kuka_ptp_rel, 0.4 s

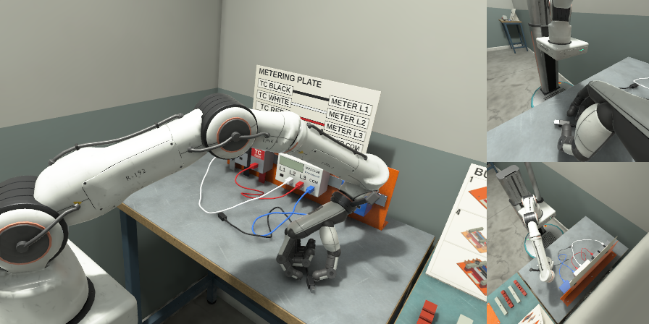R joints 26 61 56 -52 133 172, 515 -295 8, -37 -32 -87, -56 83 -7, 8, tips 24 45 155, 25 88 156, 9 61 105, -14 57 94, -30 55 85. Torso joints 513. Base. Camera -101 -543 596, 72 55 -42, 63 -77 8

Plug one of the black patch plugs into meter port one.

PTP_REL {A1 -0.09, A2 -0.68, A3 0.69, A4 -0.69, A5 0.98, A6 -0.60}
GRIP(7.9)
